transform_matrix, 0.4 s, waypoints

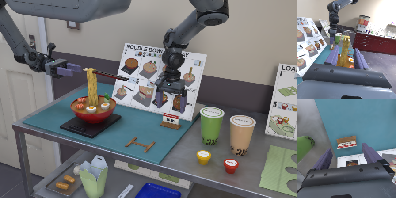R 479 -61 961, 0 -1 -100, -6 100 -1, 94. L 338 330 1086, 3 -100 0, -100 -3 0, 46. Base. Camera -658 -633 1556, 78 47 -40, 52 -86 1
right matrix: -0.998 -0.059 0.003 0.479 -0.059 0.998 -0.006 -0.061 -0.002 -0.006 -1.000 0.961; gripper: 0.094
left matrix: -0.002 -0.999 0.034 0.338 0.005 -0.034 -0.999 0.330 1.000 -0.002 0.005 1.086; gripper: 0.046
base: 0.000 0.000 0.000

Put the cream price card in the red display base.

right matrix: -0.997 -0.072 0.012 0.477 -0.072 0.997 0.001 -0.060 -0.012 0.001 -1.000 0.916
